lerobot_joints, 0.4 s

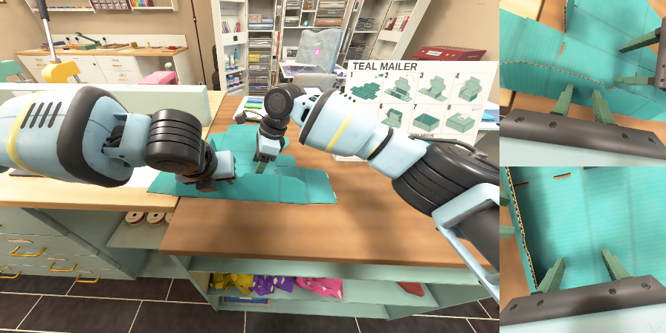R joints 118 14 -76 70 90 -88 -34, 608 -22 877, 1 27 -96, 100 -1 0, 69. L joints 136 33 -97 119 72 -74 92, 519 71 906, 47 -16 -87, -1 -98 17, 36. Torso joints 313. Base. Head 0 42. Camera 225 0 1220, 74 0 -67, 0 -100 0
{"right_j1.pos": 118.4, "right_j2.pos": 14.4, "right_j3.pos": -76.1, "right_j4.pos": 70.4, "right_j5.pos": 89.9, "right_j6.pos": -87.6, "right_j7.pos": -34.5, "right_grip.pos": 62, "left_j1.pos": 136.4, "left_j2.pos": 32.8, "left_j3.pos": -97.1, "left_j4.pos": 119.2, "left_j5.pos": 71.7, "left_j6.pos": -74.0, "left_j7.pos": 92.4, "left_grip.pos": 32, "t1.pos": 312.8, "forward.pos": 0.0, "left.pos": 0.0, "turn_left.pos": 0.0, "pan.pos": 0.0, "tilt.pos": 42.1}

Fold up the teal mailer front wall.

{"right_j1.pos": 117.6, "right_j2.pos": 14.4, "right_j3.pos": -76.7, "right_j4.pos": 70.9, "right_j5.pos": 89.4, "right_j6.pos": -87.0, "right_j7.pos": -34.2, "right_grip.pos": 64, "left_j1.pos": 136.5, "left_j2.pos": 33.1, "left_j3.pos": -96.8, "left_j4.pos": 118.9, "left_j5.pos": 72.8, "left_j6.pos": -73.9, "left_j7.pos": 91.2, "left_grip.pos": 33, "t1.pos": 312.3, "forward.pos": 0.0, "left.pos": 0.0, "turn_left.pos": 0.0, "pan.pos": 0.1, "tilt.pos": 42.0}
